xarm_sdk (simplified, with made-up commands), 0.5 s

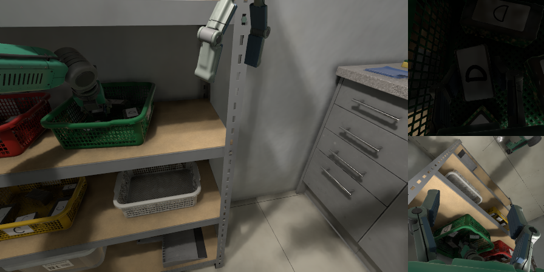R 380 -110 315, 11 8 -99, -58 82 0, 90. L 785 213 93, 61 12 -78, 18 -98 0, 39. Base. Head -12 33. Camera 131 -19 376, 82 -17 -55, -21 -98 0
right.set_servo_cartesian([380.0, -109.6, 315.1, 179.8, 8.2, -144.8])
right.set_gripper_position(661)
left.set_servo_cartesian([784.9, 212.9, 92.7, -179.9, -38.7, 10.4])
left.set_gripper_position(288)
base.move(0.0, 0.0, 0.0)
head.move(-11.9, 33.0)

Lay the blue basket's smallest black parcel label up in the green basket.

right.set_servo_cartesian([380.0, -109.7, 315.1, 179.8, 8.1, -144.8])
left.set_servo_cartesian([785.8, 213.0, 68.5, -180.1, -30.1, 10.4])
left.set_gripper_position(232)
base.move(0.1, -0.1, 0.0)
